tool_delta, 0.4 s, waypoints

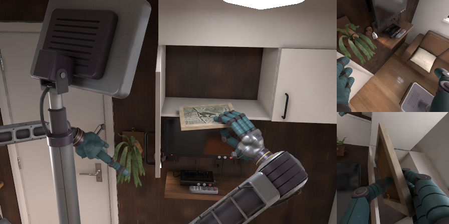R 264 521 1327, -62 -44 65, 21 -89 -40, 0, tips 0 -17 231, 37 11 235, 0 11 234, -37 11 235. L -262 770 1356, 60 71 37, 56 -5 -83, 202, tips 0 147 212, 37 -144 216, 0 -144 217, -37 -144 216. Camera 2128, 1 34 94, 100 -1 0

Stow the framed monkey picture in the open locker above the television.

R436495529506489507499t500517493i500490496m500490496r500490496 L500500500500500500500t500500500i500500500m500499500r500500501
